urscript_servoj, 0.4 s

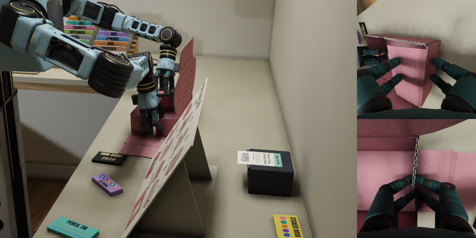R joints 69 24 -96 106 -125 83 8, 418 -35 26, 21 -4 -98, -22 -98 -1, 0, tips 17 -10 130, 19 3 123, -19 7 127, -19 -7 127. L joints 47 57 -61 98 99 -73 -73, 436 177 66, -12 -55 -83, 18 81 -56, 57, tips 19 36 119, 19 -37 119, -19 -36 118, -19 37 119. Torso joints 705. Base. Camera 451 -1452 655, 3 92 -39, 100 -2 3
servoj([1.2019, 0.4231, -1.6715, 1.8430, -2.1822, 1.4423, 0.1437]) # right
rq_move(255) # right
set_thumb([0.017, -0.010, 0.130]) # right
set_index([0.019, 0.003, 0.123]) # right
set_middle([-0.019, 0.007, 0.127]) # right
set_ring([-0.019, -0.007, 0.127]) # right
servoj([0.8148, 0.9995, -1.0570, 1.7161, 1.7365, -1.2671, -1.2714]) # left
rq_move(125) # left
set_thumb([0.019, 0.036, 0.119]) # left
set_index([0.019, -0.037, 0.119]) # left
set_middle([-0.019, -0.036, 0.118]) # left
set_ring([-0.019, 0.037, 0.119]) # left
set_torso([0.705])
set_base([0.000, 0.000, 0.0000])

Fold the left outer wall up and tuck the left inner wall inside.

servoj([1.2022, 0.4225, -1.6709, 1.8405, -2.1744, 1.4465, 0.1403]) # right
rq_move(254) # right
set_thumb([0.017, 0.003, 0.123]) # right
set_index([0.019, -0.009, 0.116]) # right
set_middle([-0.019, -0.005, 0.120]) # right
set_ring([-0.019, 0.006, 0.120]) # right
servoj([0.9073, 0.9168, -1.1660, 1.7782, 1.4369, -1.3552, -1.0507]) # left
rq_move(198) # left
set_thumb([0.019, 0.023, 0.114]) # left
set_index([0.019, -0.018, 0.112]) # left
set_middle([-0.019, -0.018, 0.111]) # left
set_ring([-0.019, 0.019, 0.113]) # left
set_base([0.000, 0.000, 0.0002])
